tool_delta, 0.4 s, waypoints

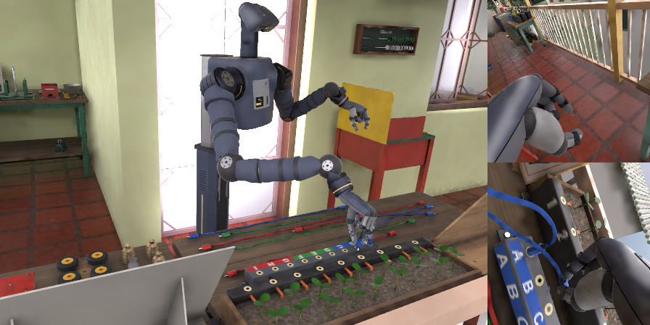R 348 540 959, -8 94 -33, 88 -9 -46, 1, tips 15 36 124, 16 59 125, 7 45 63, -10 42 56, -22 41 51. L 559 397 1745, 22 92 -33, -97 18 -13, 15, tips 15 -26 124, 15 -67 125, 6 -43 75, -10 -40 66, -21 -39 60. Base. Camera 611, 1 32 95, 100 -4 0

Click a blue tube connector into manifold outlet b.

R496500483497526521499t501513496i502487495m500500500r499500499l501499501 L500500500t500500500i500500500m500500500r500500499l500500500 B500500500
